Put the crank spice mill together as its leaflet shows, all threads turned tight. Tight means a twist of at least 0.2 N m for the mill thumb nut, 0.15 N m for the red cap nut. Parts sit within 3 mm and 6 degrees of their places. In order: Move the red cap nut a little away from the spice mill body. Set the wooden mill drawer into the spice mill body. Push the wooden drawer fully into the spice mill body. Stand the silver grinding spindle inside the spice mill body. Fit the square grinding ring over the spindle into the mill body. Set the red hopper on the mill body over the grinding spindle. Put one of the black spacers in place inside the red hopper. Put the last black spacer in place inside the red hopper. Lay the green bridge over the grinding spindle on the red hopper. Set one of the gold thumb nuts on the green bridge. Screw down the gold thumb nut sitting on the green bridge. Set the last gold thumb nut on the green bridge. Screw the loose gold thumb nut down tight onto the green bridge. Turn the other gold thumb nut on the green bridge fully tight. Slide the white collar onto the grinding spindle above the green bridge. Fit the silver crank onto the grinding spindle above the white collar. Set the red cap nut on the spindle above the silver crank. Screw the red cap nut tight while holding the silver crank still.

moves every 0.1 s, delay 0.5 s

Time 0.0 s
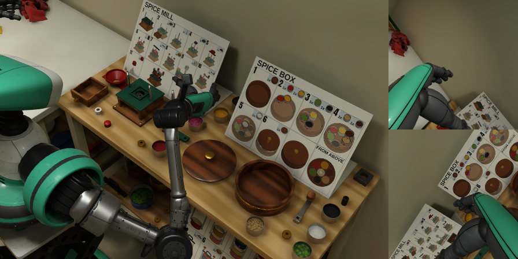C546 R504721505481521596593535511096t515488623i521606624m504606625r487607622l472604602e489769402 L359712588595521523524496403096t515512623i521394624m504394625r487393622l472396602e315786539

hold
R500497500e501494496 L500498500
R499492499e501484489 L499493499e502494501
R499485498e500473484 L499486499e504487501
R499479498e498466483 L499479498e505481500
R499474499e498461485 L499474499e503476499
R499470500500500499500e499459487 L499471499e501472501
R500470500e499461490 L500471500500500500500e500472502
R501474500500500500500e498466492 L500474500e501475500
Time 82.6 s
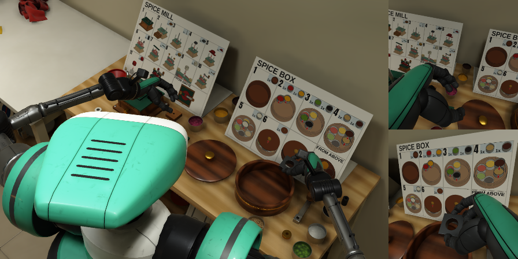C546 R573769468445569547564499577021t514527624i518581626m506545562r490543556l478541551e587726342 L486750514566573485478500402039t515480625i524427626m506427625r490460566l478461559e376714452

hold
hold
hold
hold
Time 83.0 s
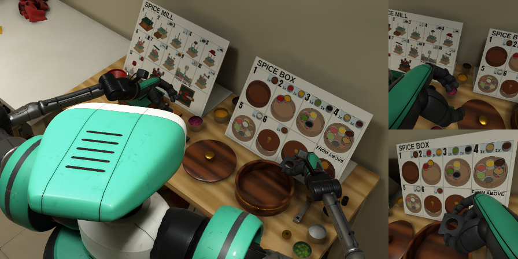C546 R573769468445569547564499577021t515527624i516581626m506545562r490543556l478541551e587723342 L486750514566573485478500402039t515480625i524427626m506427625r490460566l478461559e377711452

hold
B500502499
B501507498
B501513497
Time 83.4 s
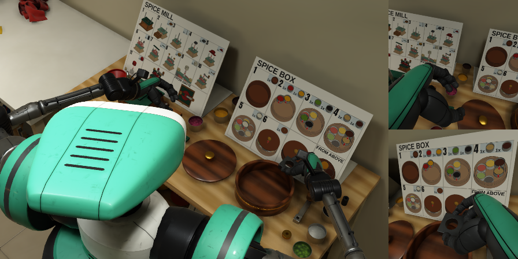C546 R573769468445569547564499577021t517527624i515581625m506545562r490543556l478541551e587724342 L486750514566573485479500402039t515480625i524427626m506427625r490460566l478461559e377711452

B502519495
Rt502533487i504466492 B502526493
B503532492
B503537491
B504542489
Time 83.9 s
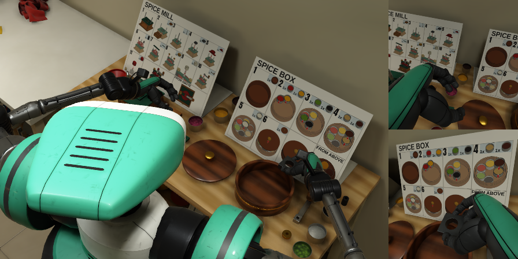C546 R572769468445568548565499576021t517527624i515581625m506545562r490543556l478541551e586724343 L486750515566573485478500402039t515480625i524427626m506427625r490460566l478461559e376711453

B505548487
B505552486
B506556486
B506560485
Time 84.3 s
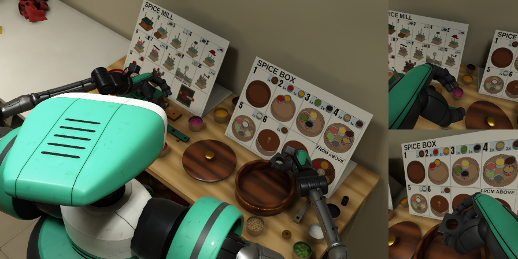C546 R563769473446569549566499575021t516527624i515581625m506545562r490543556l478541551e574724347 L478750521566573484476500403039t515480625i524427626m506427625r490460566l478461559e367711462

B506563484
B506565483
B507566483
B507568482
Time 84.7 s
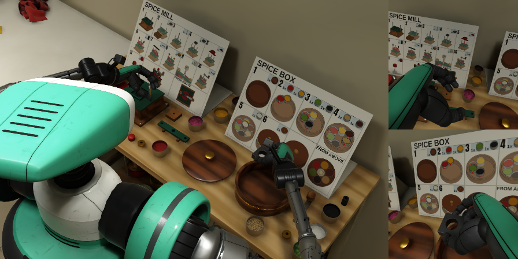C546 R552769479448569551569499573021t516527624i515581625m506545562r490543556l478541551e561724352 L468750530565573481473500404039t515480625i524427626m506427625r490460566l478461559e357711472

B507568482
Rt502533487 B507569482
R500499500 B507568483
B506567483
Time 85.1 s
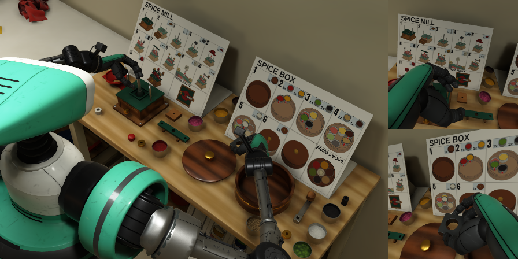C546 R535769489450569553572499570021t516527624i515581625m506545562r490543556l478541551e539724361 L454750544565573479469500405039t515480625i524427626m506427625r490460566l478461559e340711490

B506565483
B506562483
B506560484
B506556486
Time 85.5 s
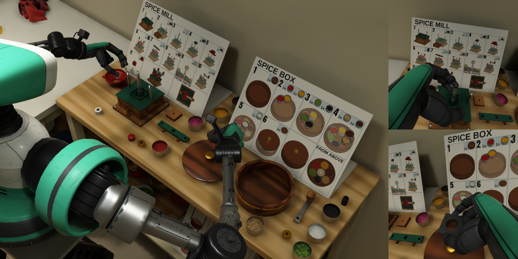C546 R518769500453569555575499566021t515527624i515581625m506545562r490543556l478541551e516724373 L439750559563573475464500407039t515480625i524427626m506427625r490460566l478461559e324711512

B505552487
B505547488
B504543488
B504538490
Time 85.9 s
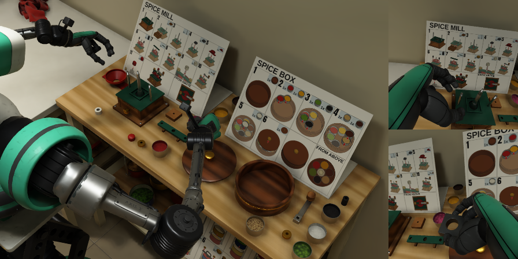C546 R502769512455569557578499562021t515527624i515581625m506545562r490543556l478541551e494724385 L426750574562573472460500408039t515480625i524427626m506427625r490460566l478461559e308711532

B503532492
B503526494
B502520495
B501514496
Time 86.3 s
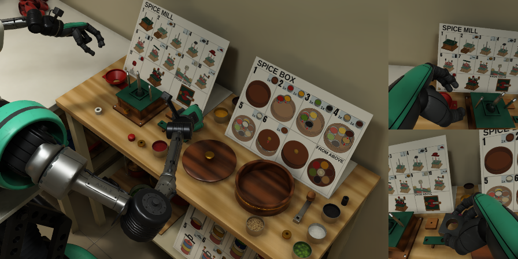C546 R489769523458569559581499559021t515527624i515581625m506545562r490543556l478541551e473724397 L416750588561573470456500410039t515480625i524427626m506427625r490460566l478461559e295711553

B500507498
hold
hold
hold
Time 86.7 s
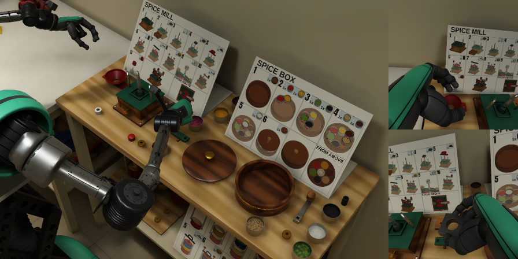C546 R483769529459569560582499558021t515527624i515581625m506545562r490543556l478541551e464724403 L410750596561573469454500411039t515480625i524427626m506427625r490460566l478461559e289711563

hold
hold
hold
hold
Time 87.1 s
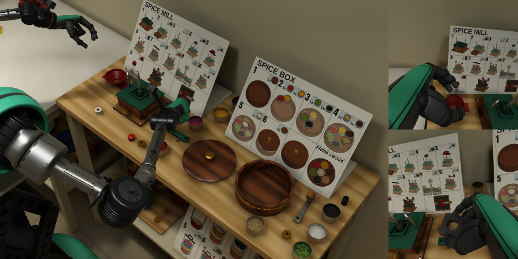C546 R482769529459569560582499557021t515527624i515581625m506545562r490543556l478541551e463724404 L410750596560573468454500411039t515480625i524427626m506427625r490460566l478461559e288711564

hold
R499499500500501500500 L500502499
R495497505500505500500 L500516498
R490494511500509500500 L499531497
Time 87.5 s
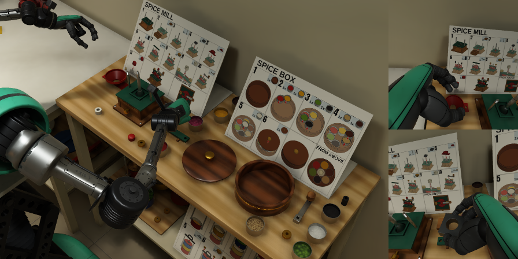C546 R482769529459569560582499557021t515527624i515581625m506545562r490543556l478541551e463724404 L410750596560573469454500411039t515480625i524427626m506427625r490460566l478461559e288711564

R484491517500515501500 L498541496
R482489520500519501500 L498542496
R481488522500521500500 L498542495500501500500
R481488523500521500500 L499539495
